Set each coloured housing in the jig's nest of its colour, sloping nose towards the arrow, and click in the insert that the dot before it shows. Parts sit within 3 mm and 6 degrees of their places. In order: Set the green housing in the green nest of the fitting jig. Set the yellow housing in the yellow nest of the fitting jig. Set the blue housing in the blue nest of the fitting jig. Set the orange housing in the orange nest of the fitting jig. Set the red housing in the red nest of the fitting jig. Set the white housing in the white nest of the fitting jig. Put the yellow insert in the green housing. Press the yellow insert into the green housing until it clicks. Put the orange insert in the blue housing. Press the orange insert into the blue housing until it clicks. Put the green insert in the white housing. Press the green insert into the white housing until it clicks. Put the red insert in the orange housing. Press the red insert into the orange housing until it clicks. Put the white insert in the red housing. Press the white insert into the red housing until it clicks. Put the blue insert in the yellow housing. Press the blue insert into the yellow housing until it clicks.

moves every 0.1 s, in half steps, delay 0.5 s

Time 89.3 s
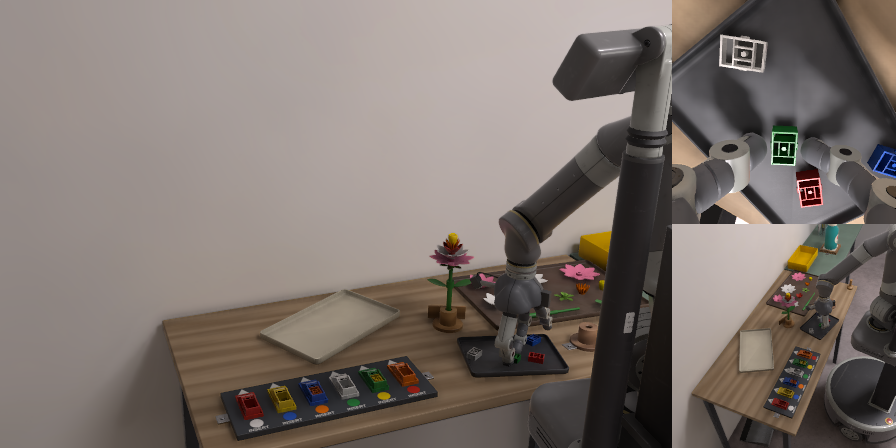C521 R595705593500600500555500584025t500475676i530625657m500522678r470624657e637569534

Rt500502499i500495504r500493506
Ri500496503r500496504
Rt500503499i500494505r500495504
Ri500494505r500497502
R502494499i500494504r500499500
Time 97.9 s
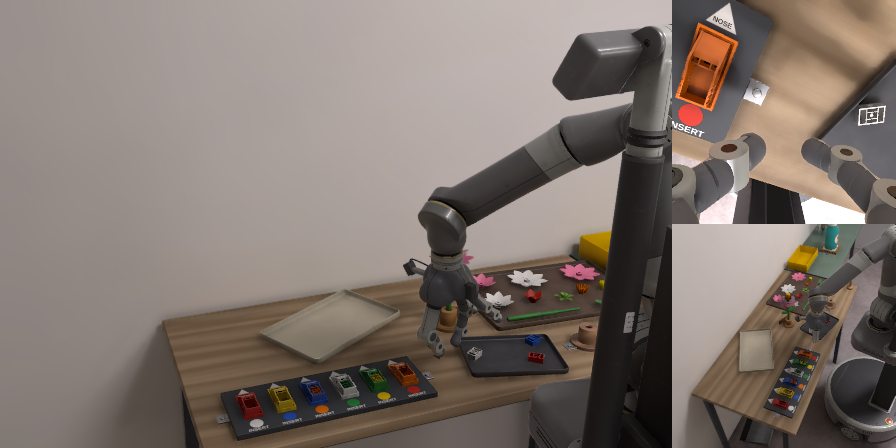C521 R561690578506600506571491570027t500473676i530622660m500524678r470624658e629569532

R586534527497478500500
R561532520499486498500r500503497
R536524513499492498500
R517512507
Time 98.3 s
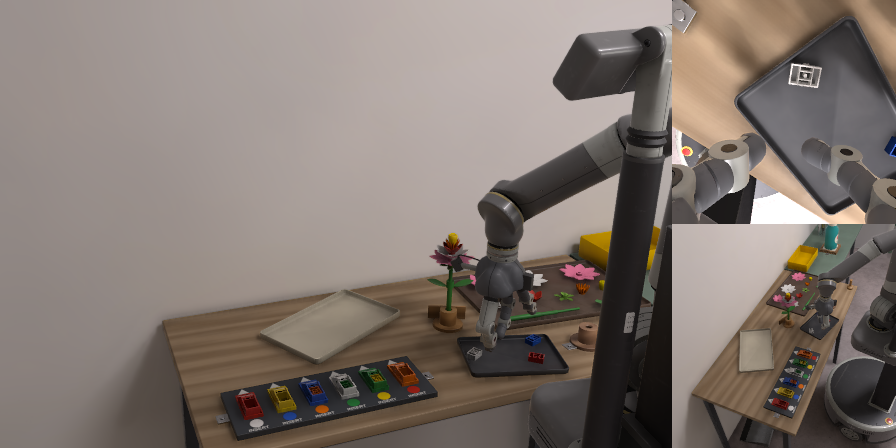C521 R586691586501600503553497585027t500473676i530622660m500524678r470621660e649569530

Rr500503497
R498500501500500497500
Rr500503497
Rr500507494
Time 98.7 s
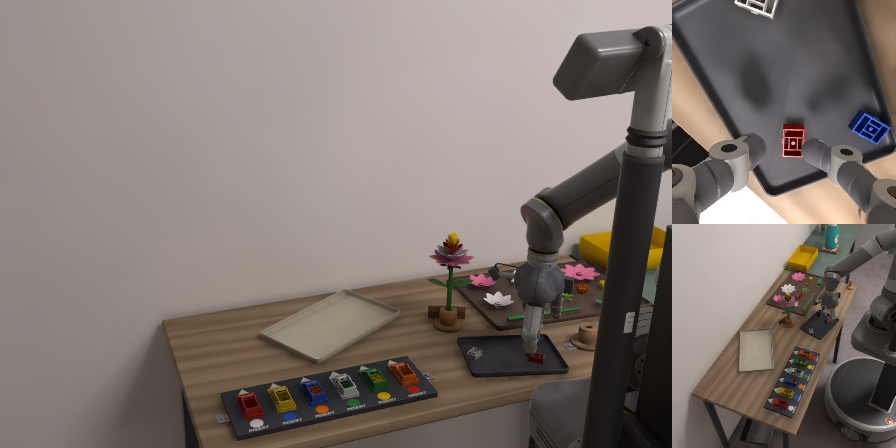C521 R605698592499600500538500592027t500473676i530622660m500524678r470620661e655570529

Rr500507494
hold
R500506500
R500518500
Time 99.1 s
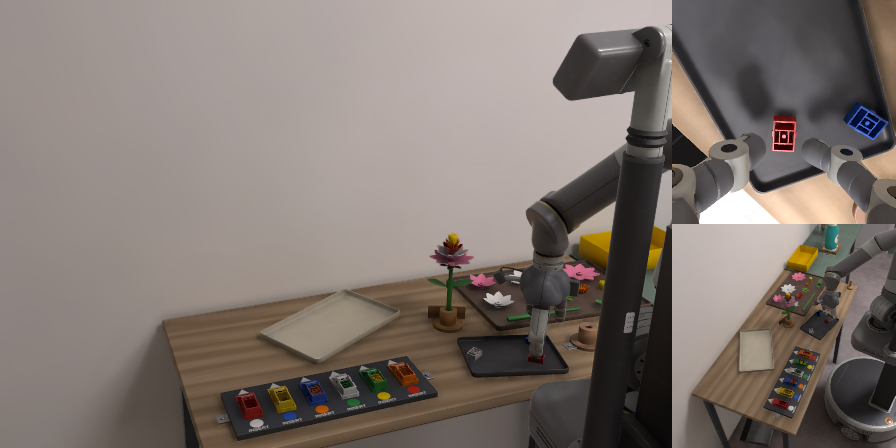C521 R607700593500600500536500593027t500473676i530622660m500524678r470618663e653570529

R500526500
R500524500
R502514499
hold
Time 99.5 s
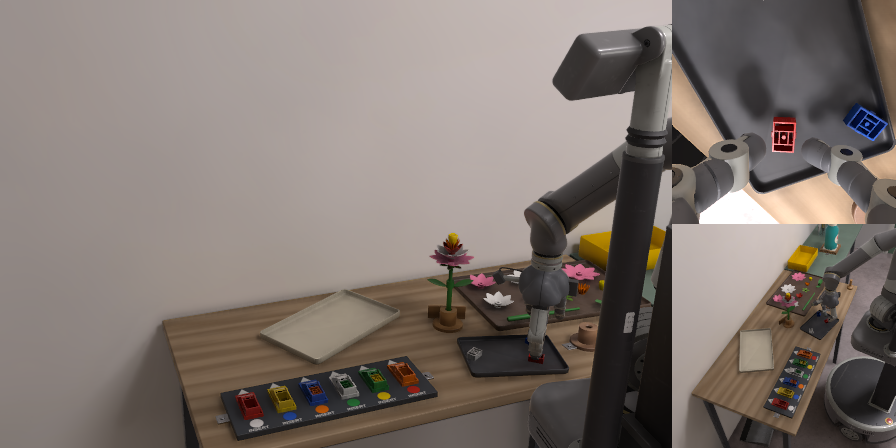C521 R607700593500600500536500593027t500473676i530622660m500524678r470624658e652570530

hold
Rt500505500i500503497m500496500
hold
Rm500496500
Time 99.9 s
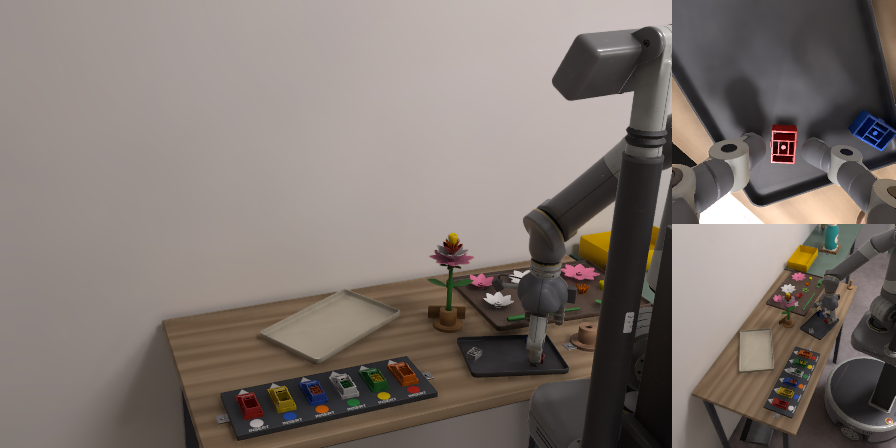C521 R607704593500600500536500593027t500473676i530622660m500524678r470625657e647569531

Rt500505500m500496500
Rt500501500m500498500
Rt500502499i500501499m500497499r500497502
Rt500503499i500499500m500496499r500496504
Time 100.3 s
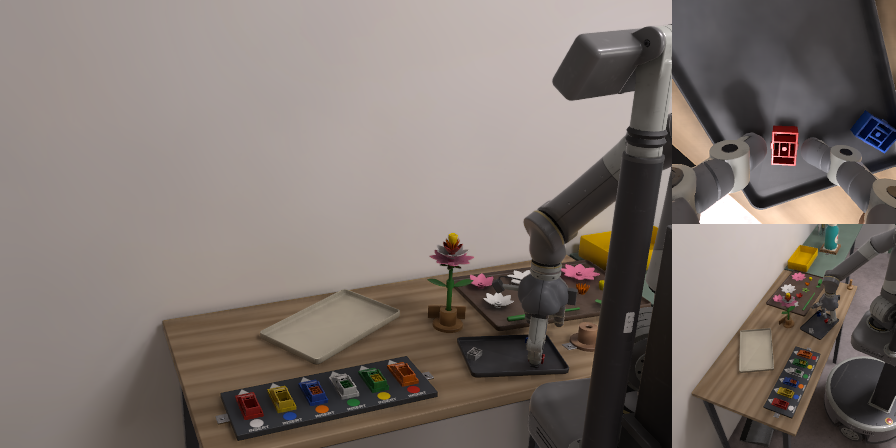C521 R607705592500600500536500593025t500475676i530621660m500523678r470625657e647569531

R501496502i500499501r500496504
R501482502m500497499r500493505e531504495
R497464500i500502499r500496503e546506489
R488450496501504502500r500499501e546506482
R471446491503510500500e524504475
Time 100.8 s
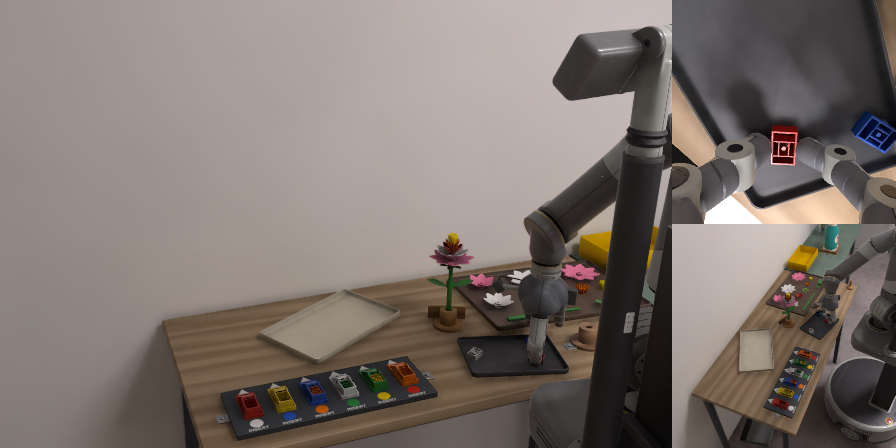C521 R607705592500600500536500593018t500478676i530620661m500520678r470624658e647569531

R448454483503518498500i500498501
R425468477503526498500
R404486472504532499500i500497502
R395498467506534498500i500497502
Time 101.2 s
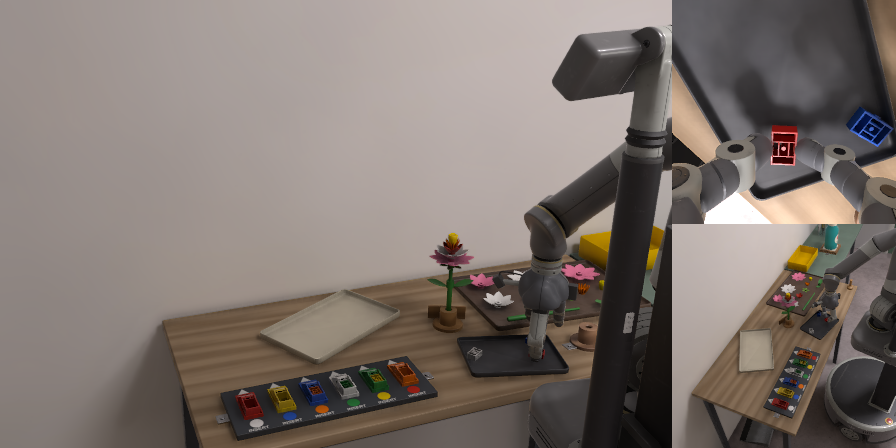C521 R607701593500600500536500593017t500479676i530618663m500519678r470614666e653570530

R392502466506534498500
R391502467507536500500
R392500469507536500500
R391502467506536498500
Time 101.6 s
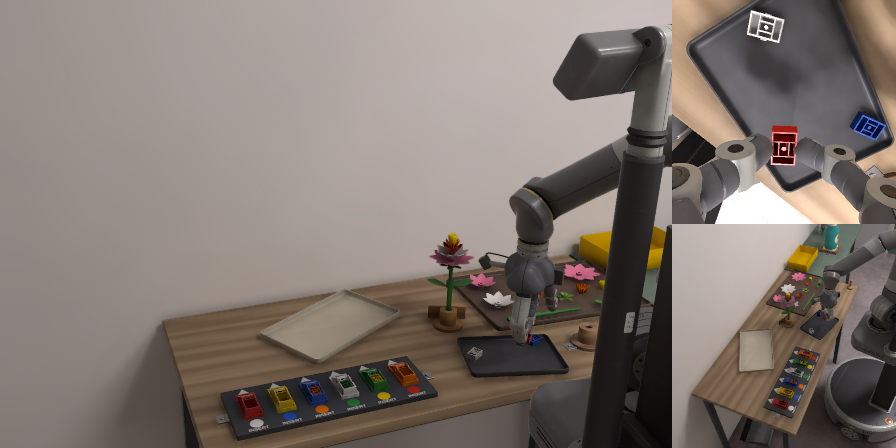C521 R596690589501600503549497587017t500479676i530616664m500519678r470618663e654570527

R391508467506536498500
R396514468506534498500
R409518472504532499500
R426518479503526498500e424520497
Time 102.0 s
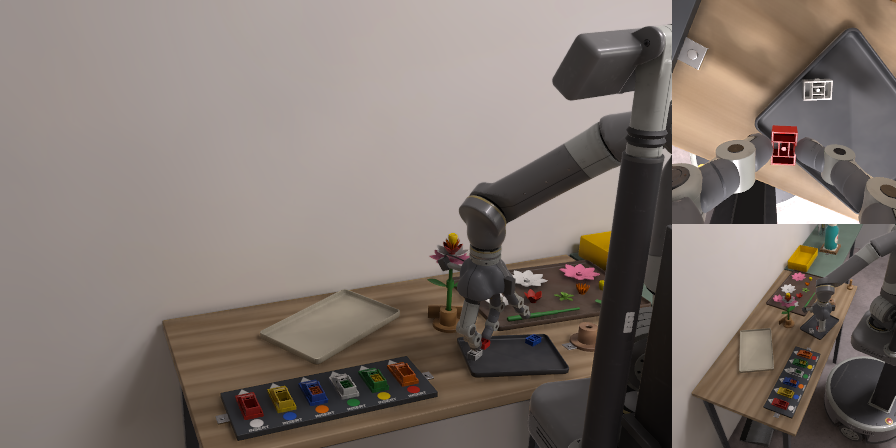C521 R572690582505600508570491570017t500479676i530614665m500519678r470618663e638568530

R451516486502516499500
R473510493501508502500
R490504500
hold
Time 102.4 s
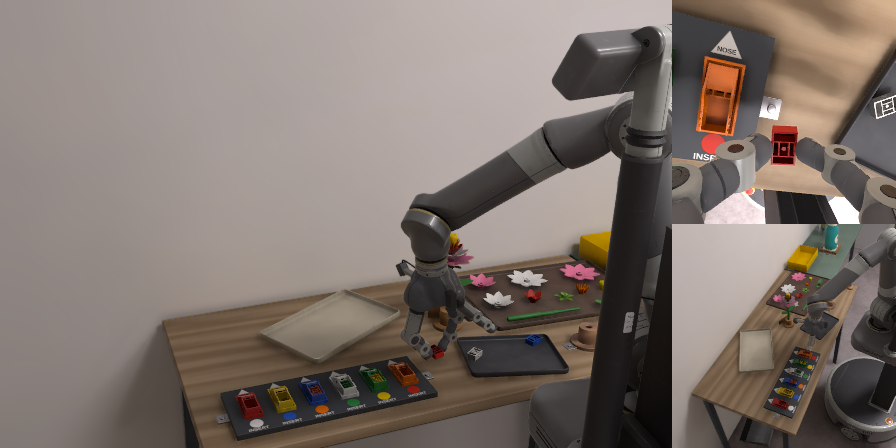C521 R548692574510599511587486548017t500479676i530614665m500519678r470618663e617570533

hold
hold
hold
R501504502
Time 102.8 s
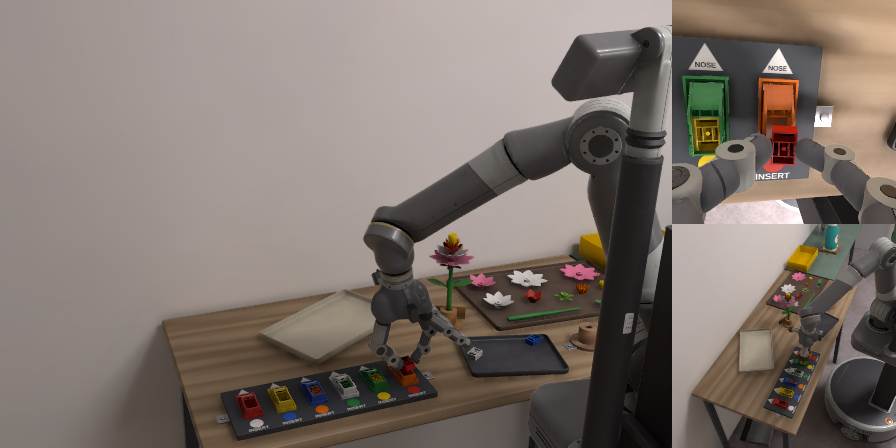C521 R536695571513598511592483534017t500479676i530614665m500519678r470618663e605574532

R501508502500502500500
R501510502
R498508501
R497506500
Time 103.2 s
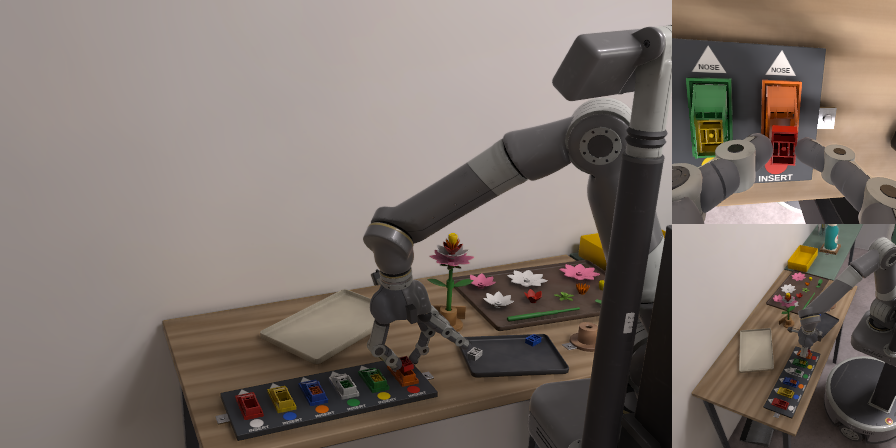C521 R536695571513599511592484535017t500479676i530614665m500519678r470618663e605574532

hold
R499502498
R502504499
R502504499
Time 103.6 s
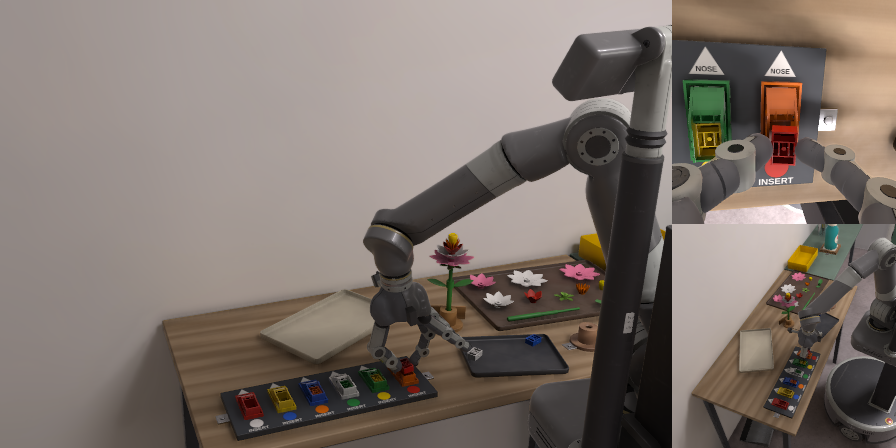C521 R536697571513599511593484534017t500479676i530614665m500519678r470618663e604574532

R503502498
R503502498
R502504499
hold
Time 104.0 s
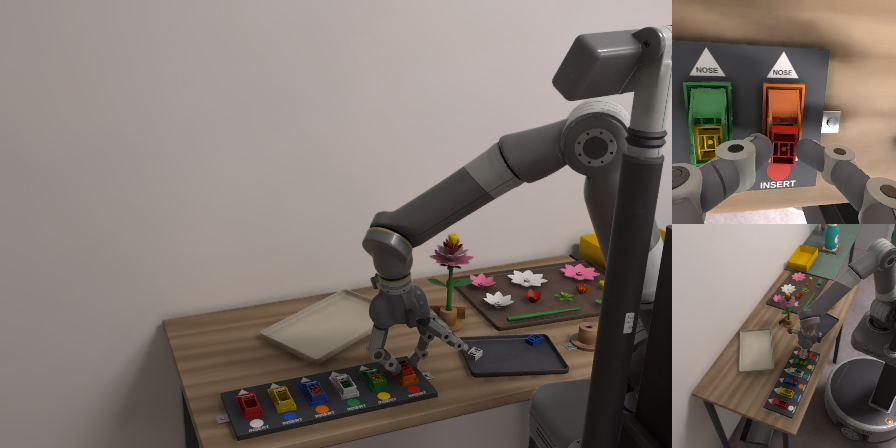C521 R536698571513599511593484534017t500479676i530614665m500519678r470618663e603575533

hold
hold
Rt500501500m500498500
R500502500t500501500m500499500
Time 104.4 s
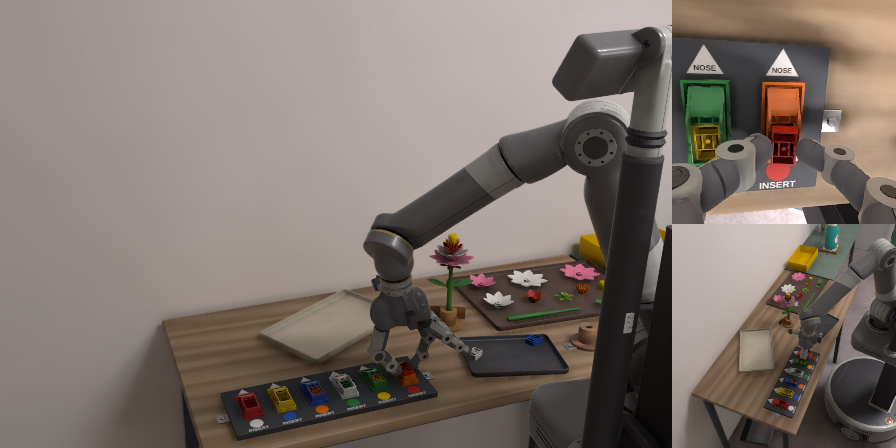C521 R536699571513599511593484534017t500479676i530614665m500519678r470618663e603575532

Rt500498500m500502500
R500500500t500497500m500503500
R500498500t500495500m500504500
R501494502t500491500i500503498m500508500r500502498
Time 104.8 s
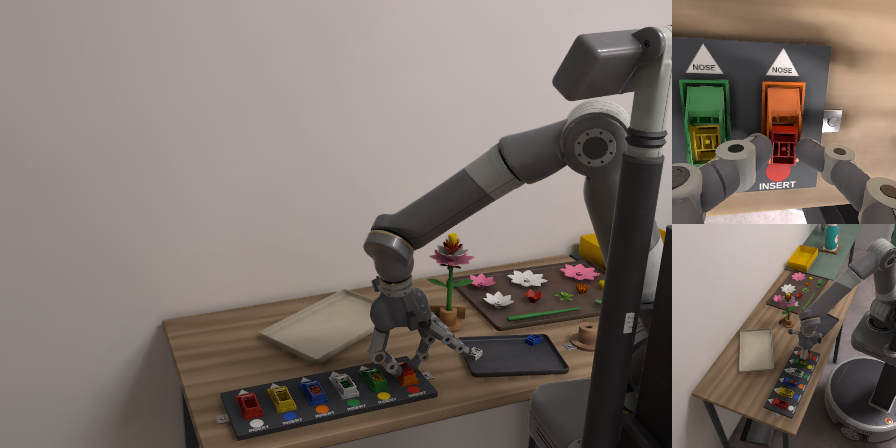C521 R536699571513599511593484534017t500479675i530614665m500519678r470618663e603575533

R507486503499500498500t500490500i500507495m500509500r500504497
R515480507498500497500i500508494r500505496
R526480513495500496500i500507494
R536486516494500495500i500505496m500502500r500504496
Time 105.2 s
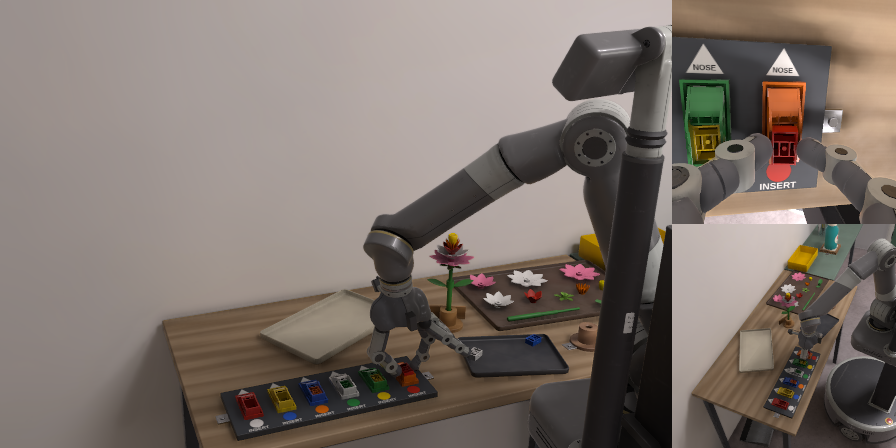C521 R536699571513599511593484534020t500478675i530614665m500521678r470618663e603575533

R530496515495500496500
R519506509496500498500r500503497
R508514504r500505496
R503518500r500503497
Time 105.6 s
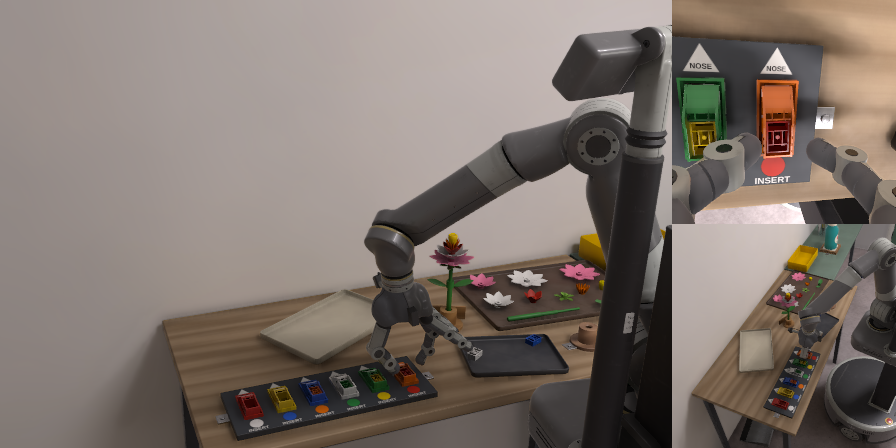C521 R538696571514598510593483534037t500469676i530619662m500529678r470621661e605574533

R500520500r500504496
R500522500r500501499
R503528500t500498501i500500499
R504532502t500496502
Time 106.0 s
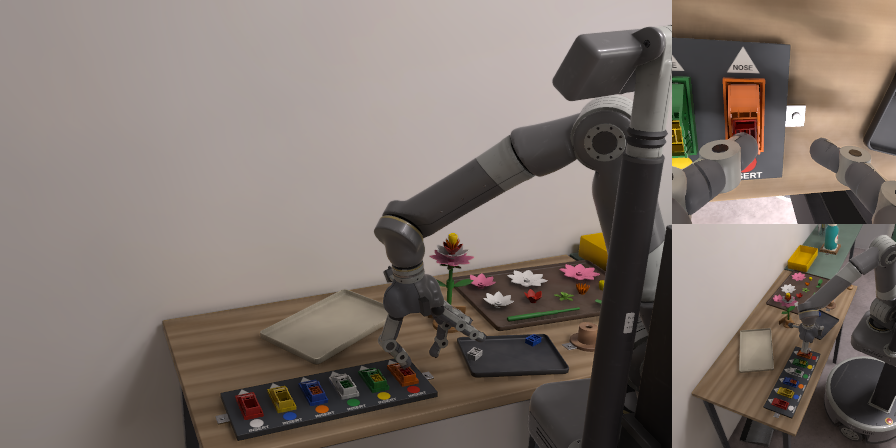C521 R544695574516598506592483535041t500467676i530625657m500531678r470621660e607573534

R507530503t500493504i500501499
Rt500491505i500505496
Rt500490505i500505496
Rt500488505i500503497
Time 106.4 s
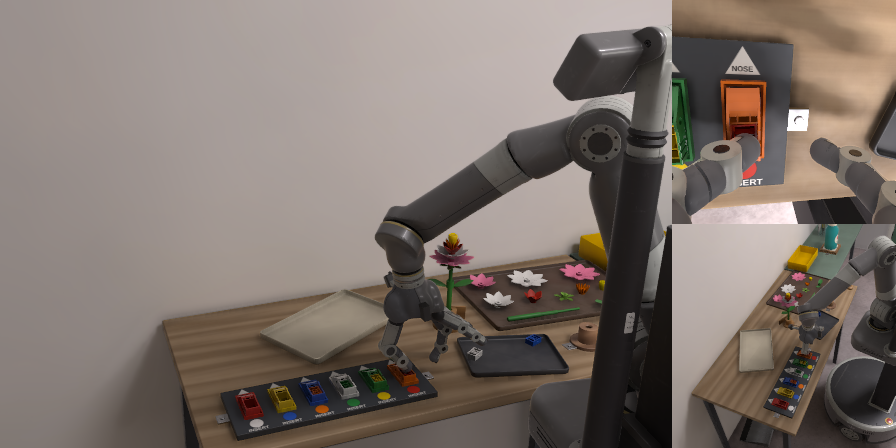C521 R544698574515599506592484535038t500470674i530624657m500531678r470625657e606574534

R510526503t500496504m500496500
R508516504t500499503m500495500
R508502504t500500503m500495500
R507484503t500502502m500496500
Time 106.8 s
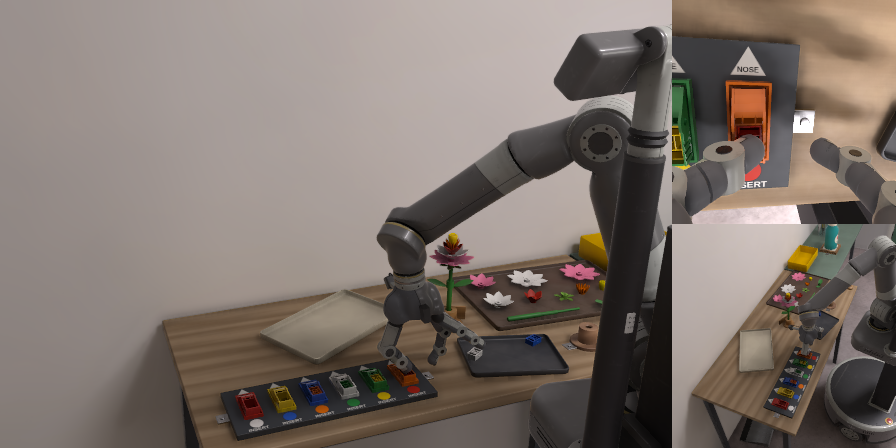C521 R543699574513599505592486535036t500472673i530622659m500531678r470625657e606574534

R508466501503504493500t500503499i500502498m500493498r500499501
R523460498502514499500t500506498i500499500m500491497r500495504
R546470499500528503500t500501500i500504496m500499500r500500499
R573482507497548507500r500501499
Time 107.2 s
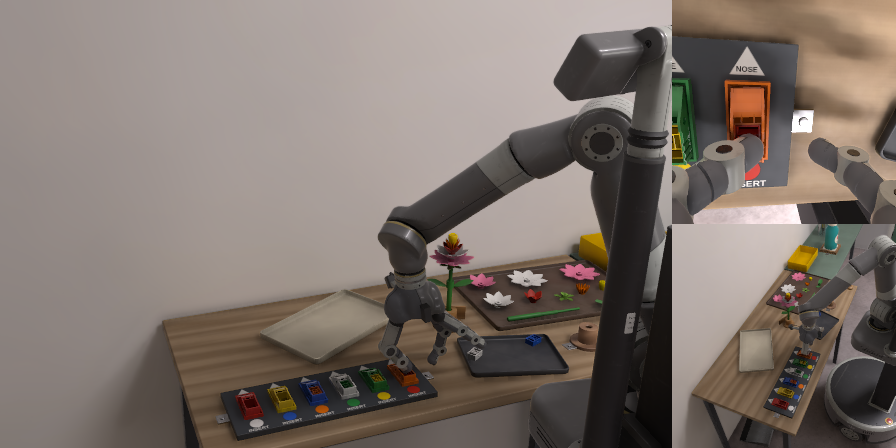C521 R543698574513599505593486535034t500472674i530622659m500529678r470625657e607574534

R590496519498564511500i500503497m500504502
R592508540501574512500i500503497
R582518560501578512500i500503497
R564530572503574510500i500506495m500501500
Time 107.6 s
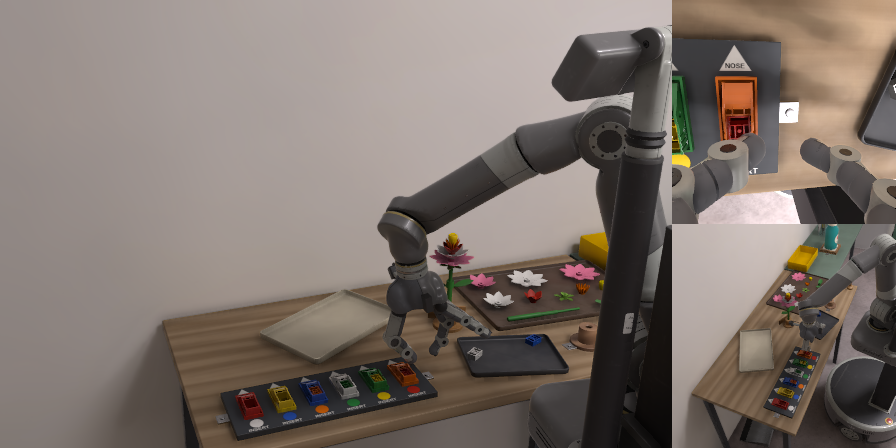C521 R546692574516599505594483530024t500474675i530621661m500522677r470623658e611572534

R546536575506562508500
R527534559505544504500
R511524539504526502500i500503497
R504512519
